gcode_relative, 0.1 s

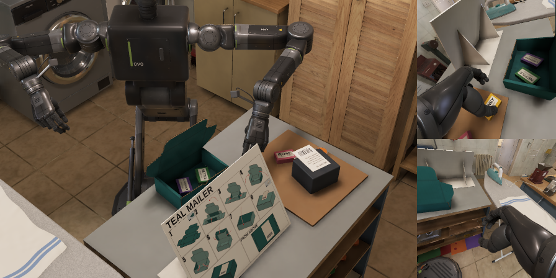R 398 -249 1074, -10 46 -88, 98 21 0, 30, tips 15 24 124, 23 70 126, 6 69 125, -10 40 66, -21 39 59. L 405 356 965, -1 -25 -97, -100 3 0, 65, tips 15 -7 125, 23 -87 125, 7 -87 125, -10 -41 66, -22 -39 60. Base. Camera 1835 308 2279, -75 -4 -66, -4 100 -1

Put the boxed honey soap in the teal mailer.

T1 G91 G1 X-0.4 Y-0.1 Z0.2 A0.0 B0.0 C0.0 S29.8
T2 G91 G1 X-1.2 Y4.5 Z-7.0 A0.0 B0.0 C8.2 S65.7
